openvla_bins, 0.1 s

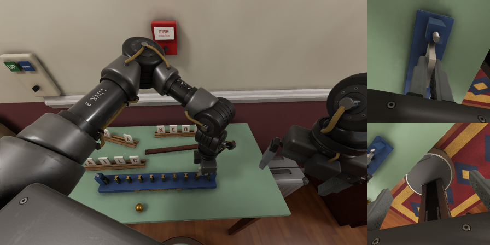R 244 120 327, 0 70 71, 86 36 -36, 110. L 81 186 572, 0 70 72, 3 72 -70, 7. Head 20 45. Camera 653, 0 -70 -71

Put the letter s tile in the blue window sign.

128 128 128 128 128 128 255 128 132 132 128 128 128 0 128 128
